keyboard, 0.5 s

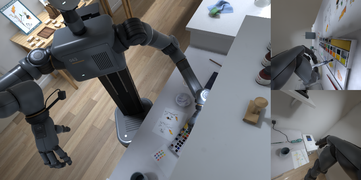R -369 538 153, 0 100 0, 17 0 -98, 96, tips 17 -13 122, 29 106 123, 6 107 125, -18 107 121. L 146 996 303, 26 66 -70, 87 15 46, 1, tips 18 -33 108, 25 -57 109, 6 -44 69, -13 -41 62. Base. Camera 1796, -19 82 54, 98 22 0

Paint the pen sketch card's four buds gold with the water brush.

L> a2 s2 x1
